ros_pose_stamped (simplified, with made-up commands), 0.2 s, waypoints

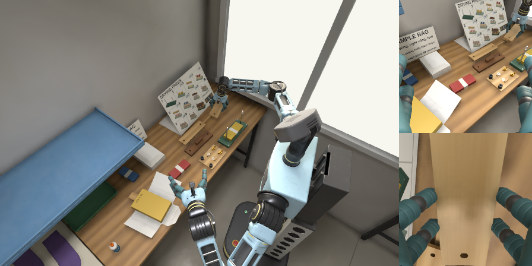R 531 -471 84, 14 -8 -99, -99 -6 -13, 54, tips 19 -34 131, 19 36 131, -19 35 131, -19 -36 131. L 393 237 404, 58 -75 -32, -80 -61 -1, 112, tips 19 66 131, 19 -66 131, -19 -66 131, -19 66 131. Base. Camera 168 610 1231, 26 -56 -78, -91 -41 -1
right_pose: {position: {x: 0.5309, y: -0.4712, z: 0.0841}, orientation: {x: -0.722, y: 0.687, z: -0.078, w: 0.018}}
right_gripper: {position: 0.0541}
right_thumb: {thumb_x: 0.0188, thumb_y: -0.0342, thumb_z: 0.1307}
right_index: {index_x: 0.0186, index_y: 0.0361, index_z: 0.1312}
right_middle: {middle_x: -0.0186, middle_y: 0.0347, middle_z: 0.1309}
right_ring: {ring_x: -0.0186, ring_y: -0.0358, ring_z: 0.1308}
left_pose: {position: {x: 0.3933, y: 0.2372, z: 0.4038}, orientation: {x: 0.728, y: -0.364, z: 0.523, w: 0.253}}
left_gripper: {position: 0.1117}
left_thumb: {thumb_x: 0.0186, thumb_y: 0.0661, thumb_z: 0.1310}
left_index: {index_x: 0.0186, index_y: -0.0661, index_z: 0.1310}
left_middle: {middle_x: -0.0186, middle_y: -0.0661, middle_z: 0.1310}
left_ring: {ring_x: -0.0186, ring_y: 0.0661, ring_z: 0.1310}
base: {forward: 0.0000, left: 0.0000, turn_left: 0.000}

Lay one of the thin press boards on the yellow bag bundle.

right_pose: {position: {x: 0.4910, y: -0.4364, z: 0.1222}, orientation: {x: -0.687, y: 0.714, z: -0.125, w: 0.045}}
right_gripper: {position: 0.0393}
right_thumb: {thumb_x: 0.0186, thumb_y: -0.0182, thumb_z: 0.1275}
right_index: {index_x: 0.0186, index_y: 0.0124, index_z: 0.1265}
right_middle: {middle_x: -0.0186, middle_y: 0.0124, middle_z: 0.1260}
right_ring: {ring_x: -0.0186, ring_y: -0.0121, ring_z: 0.1264}
left_pose: {position: {x: 0.3936, y: 0.2373, z: 0.4037}, orientation: {x: 0.728, y: -0.364, z: 0.523, w: 0.253}}
base: {forward: 0.0001, left: 0.0001, turn_left: 0.000}
